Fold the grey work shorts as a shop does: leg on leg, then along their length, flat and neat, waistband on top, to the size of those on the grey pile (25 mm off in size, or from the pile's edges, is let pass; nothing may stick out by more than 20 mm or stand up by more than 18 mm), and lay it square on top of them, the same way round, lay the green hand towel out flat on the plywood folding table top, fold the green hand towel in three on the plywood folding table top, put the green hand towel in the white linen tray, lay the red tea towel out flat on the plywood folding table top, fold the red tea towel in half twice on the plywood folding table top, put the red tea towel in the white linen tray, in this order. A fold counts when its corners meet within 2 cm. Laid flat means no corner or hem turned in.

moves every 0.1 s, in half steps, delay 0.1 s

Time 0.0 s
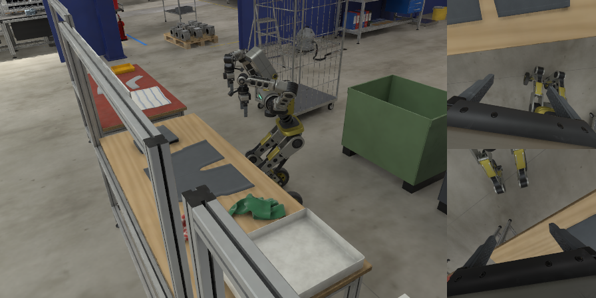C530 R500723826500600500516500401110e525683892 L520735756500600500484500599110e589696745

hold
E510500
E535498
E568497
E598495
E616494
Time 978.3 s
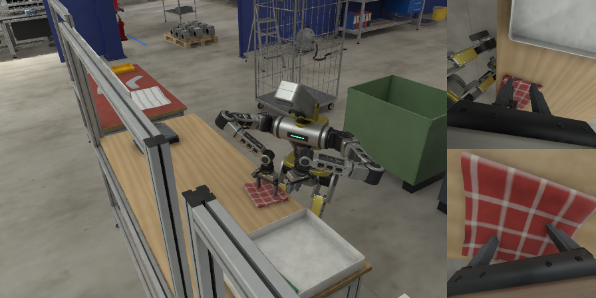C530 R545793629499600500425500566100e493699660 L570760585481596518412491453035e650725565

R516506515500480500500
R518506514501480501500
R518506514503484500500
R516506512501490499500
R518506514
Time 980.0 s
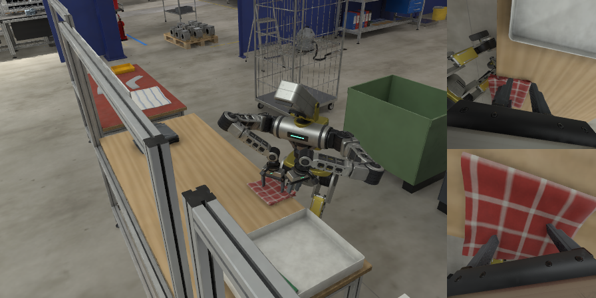C530 R553793634500600499415500553100e496699656 L570760585481596518412491453035e650725565

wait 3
R501502504
R501498504
R501494501
R500488500501498501490
R499474499
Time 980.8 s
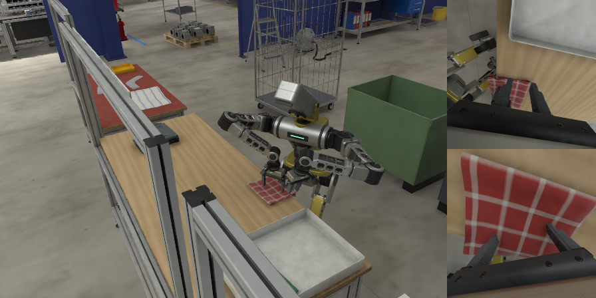C530 R553792634500600500415500552100e496699656 L570760585481596518412491453035e650725565

R496460498500500500472
R490444498
R487440501
R491460502
hold
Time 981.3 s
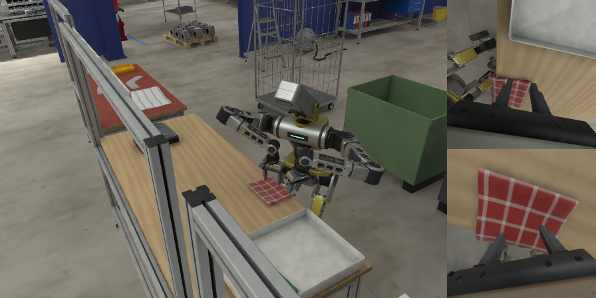C530 R551780634499600500415500552070e494693663 L570760585481596518412491453035e650725565

hold
hold
hold
hold
B493500499
B481500496
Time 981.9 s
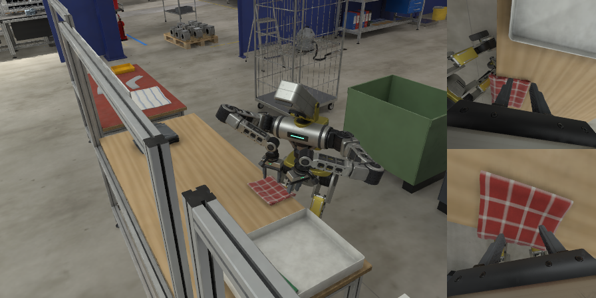C530 R551779634499600500415499552070e494692664 L570760585481596518412491453035e650725565

R501498501 B468500493
B457500491
B448501489
B442501488
B440501488
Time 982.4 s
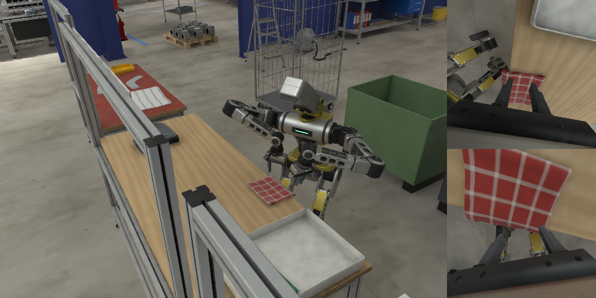C530 R560779651500600500416499554070e504692683 L578760602481596519411492455035e658725579

B440500488
B442500488
B448501489
B457501490
B468500493
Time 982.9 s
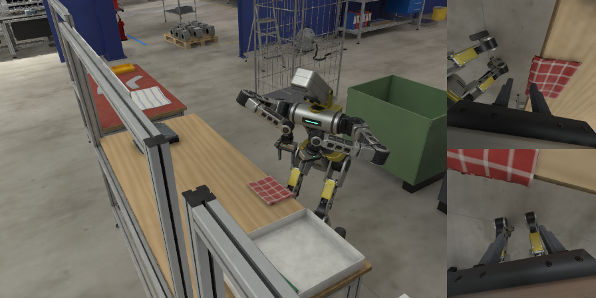C530 R578779680499600500419500558070e523692714 L593760630482596520409491460035e671725603

B480500496
B492500498
hold
hold
hold
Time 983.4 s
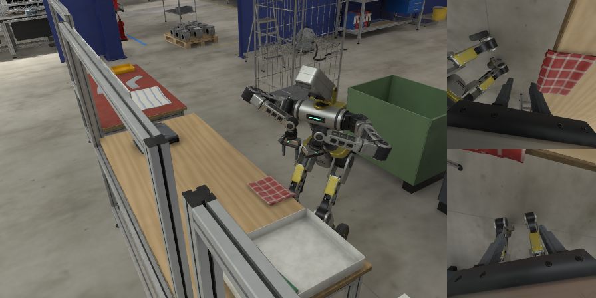C530 R583779688499600500420499559070e529692723 L598760638482596520408491461035e676725610

hold
hold
R494500492496486507500 L498508496497500506500
R490500485493474513500 L496514493496498513503
R490500482492470514500 L495516490498498514500
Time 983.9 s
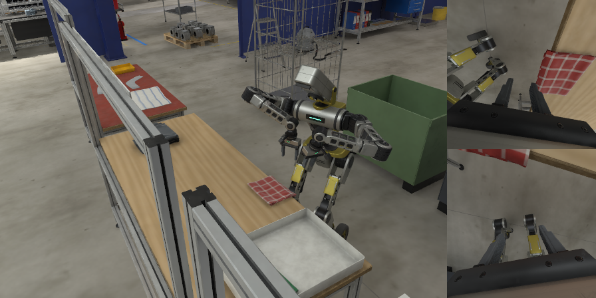C530 R582779687497600499417498556070e529692723 L598761638481596519409490461035e676725610

R487502482491468516497 L493518490496500513503
R487502485492468517500 L493518490495498514500
R488502483491470516500 L494518492495498514500
R488504483492470514500 L494516492496498513500
R488504483492468514500 L494518492496498513503
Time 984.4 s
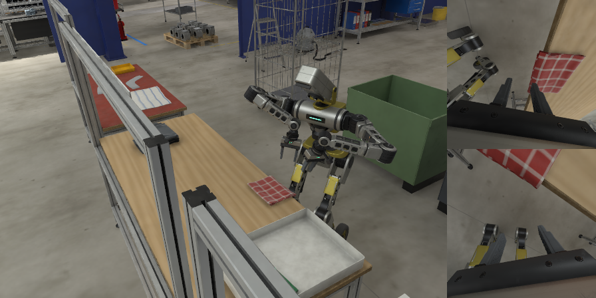C530 R579779682483598487405487527067e533690719 L596766635466593515412474460039e683729611

R490502485491468516500 L494518492495498514500
R490502485491470516500e513488493 L496516493495500514500
R487504485492470514500e513490495 L494516492498500514500
R488506486492468514500 L494518492498498514503
R488506486491468516500 L493518493496498513500
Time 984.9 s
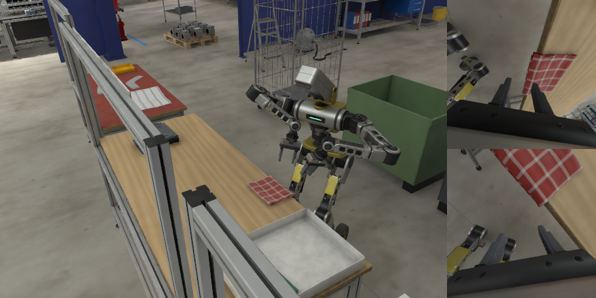C530 R576780678476593473403474499067e535688718 L594771632454588511417462460045e689733612

R490504485491470516497 L493516493495498514500
R490504488493470516497 L493516493495498514500
R490506488493470516500 L493516493496498513504
R490506488491470516500 L493516493496498513500
R490506488491470516500 L493518493495500514500
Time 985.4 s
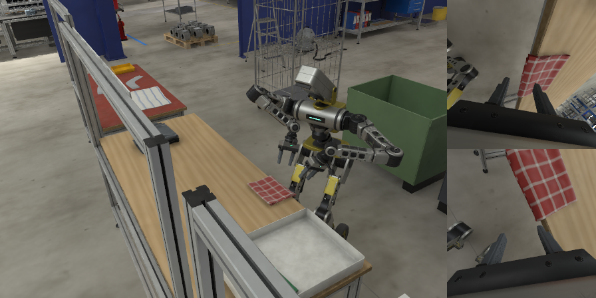C530 R573782674472586458413459474064e536688717 L592776631443582506423450461049e694736614

R487506488491470516500e500500500 L493520493495500514500
R485508486491474519500 L491522492495498517505
R481514482488486524500 L486530489492498520500
R475522477485496527500 L481538488488500524504
R475528474483500530500 L480542486487500526500
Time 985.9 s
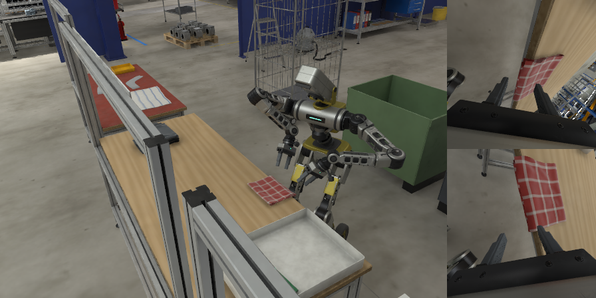C530 R568785670467575443430440462064e537690713 L589783628430571501433435464058e698741616

R475534477483500533497 L480542486485500525504
R477536478484500532500e543562434 L480542486485500525500
R480536481484500529500e544562442 L480540489488500524500
R490522490489500517500 L487524493492500514500
hold
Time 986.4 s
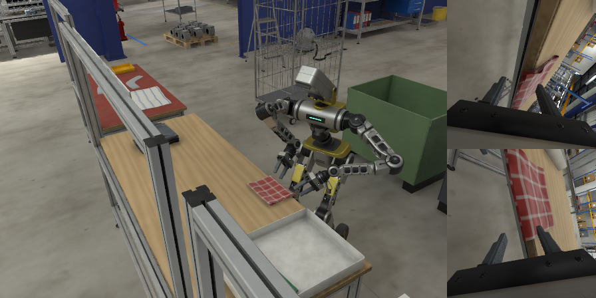C530 R562794664449554433450418472061e547706695 L583794625416553494450418473062e700752620

R499500501 L500498500
hold
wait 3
L499500499
hold
hold
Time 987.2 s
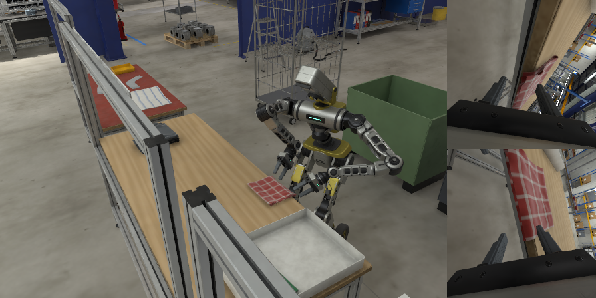C530 R562794664448553433450417473061e548707694 L583794625415553493450417474062e700753620

hold
R480500489493500510503 L481502491496500510503
R461500477491502519500e489528500 L463502481492500517500
R460502476491502519496e464542512 L460504479491500519496e479544513
R460502481491500516492e455544521 L463502481492500517491e481546518
R468502487e468526519 L473502485e482532510
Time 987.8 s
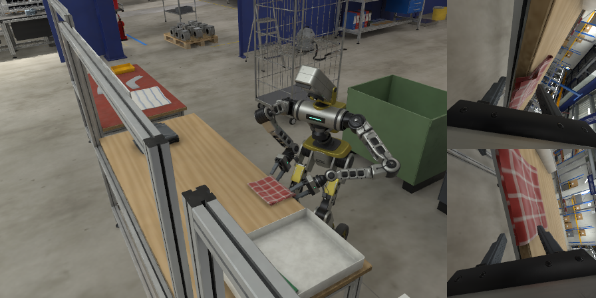C530 R556794660442544431459411478062e544713695 L577794621410544491459411478060e697759622

R481500491499500504491e482508513 L481500488497500503491e486516503
R496496496 L493498496e494508503
R503494500500500500490 L499496499500498500491e502508504
R506494503 L503494500e506506505
R504492501 L504486501497500503497e506504505
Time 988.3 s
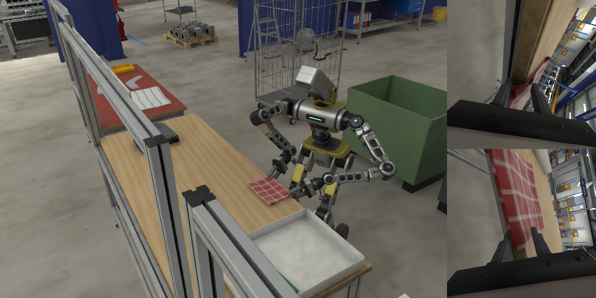C530 R552794658441540430463409480038e539716698 L573795620409541490462410479039e695764624

R504496501 Le504502504
hold
hold
hold
R503500503499500499491 L503498503501500499492
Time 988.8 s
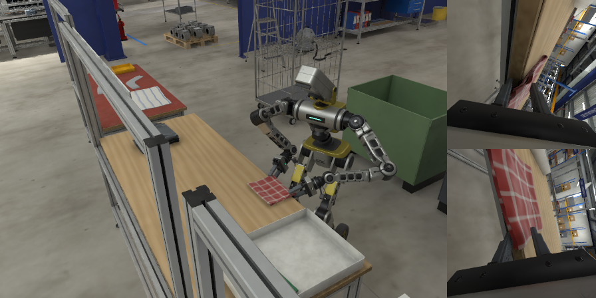C530 R553793659441540430463409480037e540715698 L574793620409539490463409480036e696764624

R504498504499500499483 L506496503501500499484e504504504
R504498504 L504496501
R504498501500500500490 L501498501500500500490
R503498500500498500490 L501498501500500500490
R501498501500500500497 L501496501500500503497
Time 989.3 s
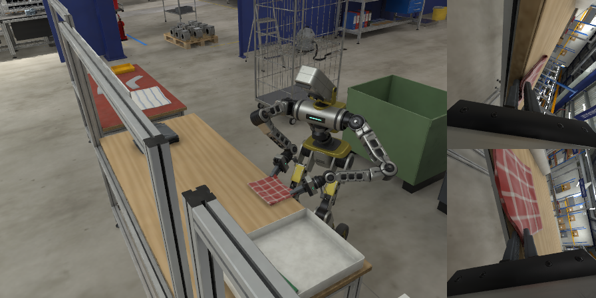C530 R554793659441539429463409480010e540716698 L575793620409540490462410479011e697765625

R501500501
R503502500500500500495 L500500500500500500495
L501502501
R501502501
R501502501 L503506500
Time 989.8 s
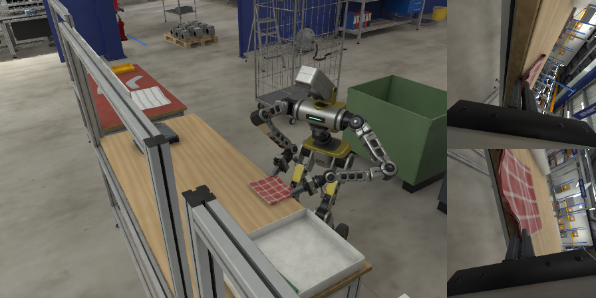C530 R554793659441539429463409481005e540716698 L575792621408539490464409480004e697765625

hold
hold
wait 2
R497482500505500494500 L501490499504500490500
R496464499510500487500 L500474497508500483500
R493456496511500483500 L496462499508500480500
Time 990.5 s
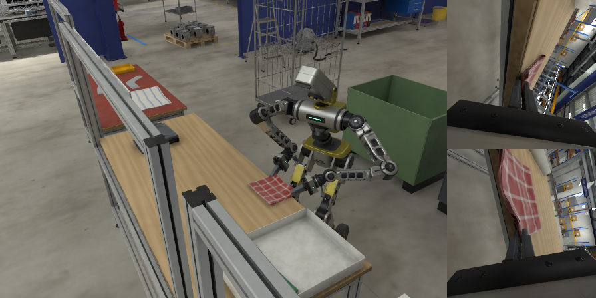C530 R554790660442543430460411478004e539714699 L575790620410543490460411478004e697763624

R491456495509500481500 L491458497509500481500
R490458493509500481500 L487458493511500483500
R486460492509500484500 L486460492508500483500
R483460492509500484500e475460564 L483460492508500483500
R481462491507500484500e468478569 L480460489508500486500
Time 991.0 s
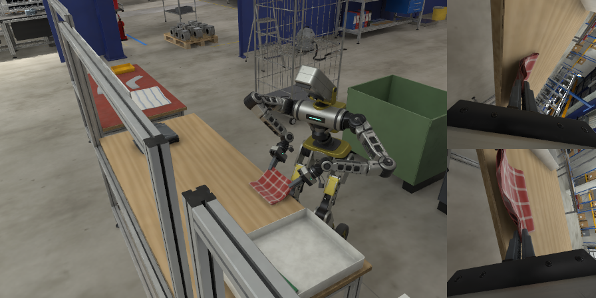C530 R551779658450558435446421470004e532697714 L572779619419558495445422471004e689753617

R478462488507500484500e467492568 L478462488508500486500
R477462487508500486500e469498565 L477464487508500486500
R475464485508500486500e473504557 L474464487508500486500
R474466487508500486500e480504550 L474466487508500486500
R473468485507500487500e487500540 L473466485507500487500
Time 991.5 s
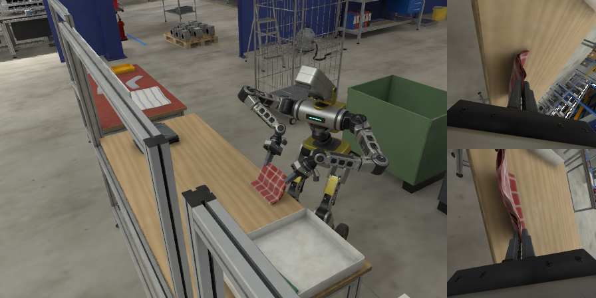C530 R545768654460569440436432465004e524695731 L565769616428569500435432465004e677746613

R473468485507500487500e495492531 L474468484507500487500
R471468484507500487500e499486527 L471470484507498487500
R471468484507500487500 L471468484505498489500
R471470484507500487500 L471470484505500489500
R471470484505500489500 L470470483505500489500
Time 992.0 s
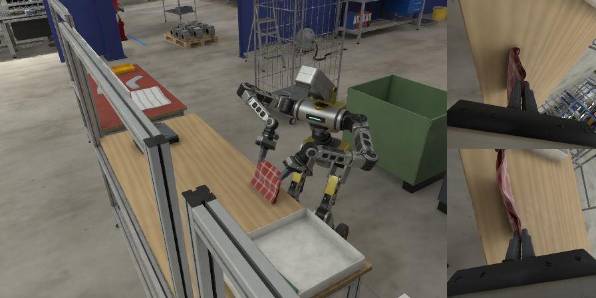C530 R537759650469577445428443461004e522692740 L558760611437577504428443461004e663739612

R468470484505500489500 L468470484505500489500
R468470484505500489500 L468470484505500489500
R470470483505500489500 L468472481505500489500
R471474484507500490500 L471474484504500490500
R481486491 L481484491503498494500
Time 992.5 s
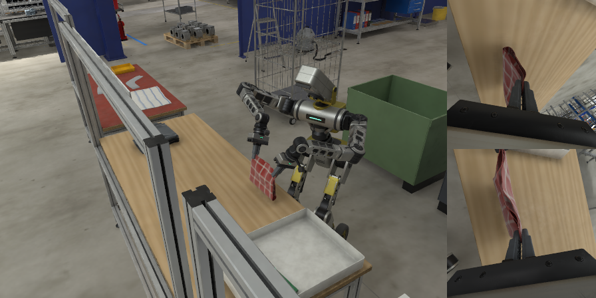C530 R528751645478583449422453458004e522692742 L549752607446584509422454458004e647730615

R494496497
L501500499500500500500
hold
hold
hold
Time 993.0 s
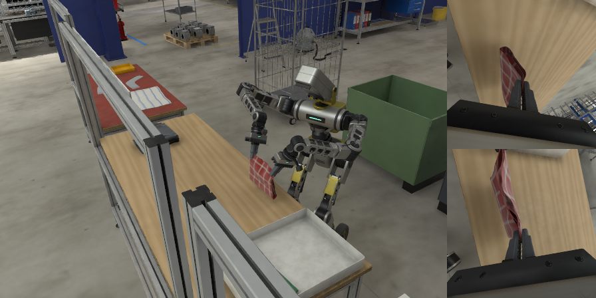C530 R527750645479584450422455458004e522693742 L548751606447584510421455458004e643727617

hold
hold
hold
hold
hold
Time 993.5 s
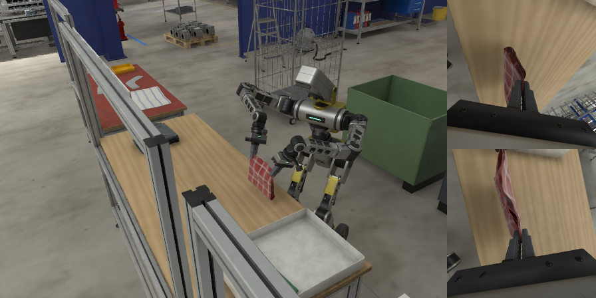C530 R527750645479584450422455458004e522693742 L548751606447584510421455458004e643727617

hold
hold
hold
R500494500e501490501 L500494500
R500480500e501478501 L500480500e500480500
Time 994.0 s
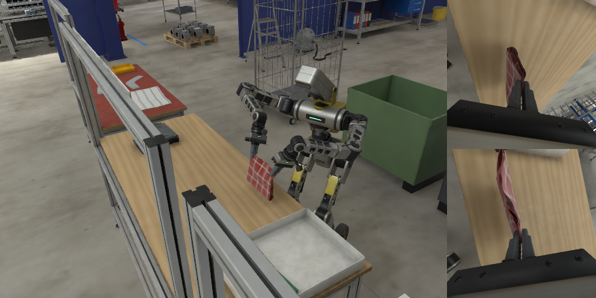C530 R527750645479584450421455458004e522693742 L548751606447584510421455458004e643727617

R500466500e501466501 L500466500e500464500
R500454500e501460501 L499456501e499456501
R501452501e501458501 L500452500e499456501
R501454501e500460503 L501454501e499458501
R500460500e500462500 L500460500e500460500
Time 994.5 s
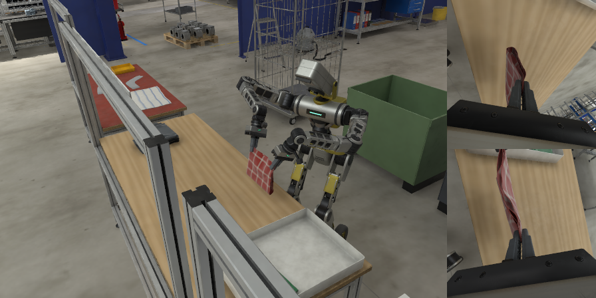C530 R527739645479584450421455458004e523683742 L548740606447584510421455458004e643718617

R499464499e500462500 L500462500e500462500
R500464500e500462500 L500464500e500464500
R500462500e500462500 L500464500e500464500
R500464500e500462500 L500464500e500462500
R500464500e500462500 L500464500e500462500
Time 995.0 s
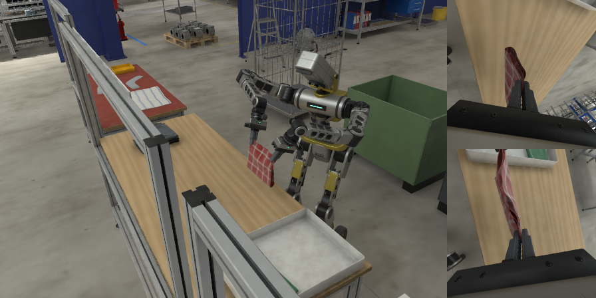C530 R527728645479584450422455458004e523673742 L548729606447584510421455458004e643707617

R501468499e499464499 L500468500e500466500
R501478499e499470499 L500478500e501474499
Re497486500
hold
hold
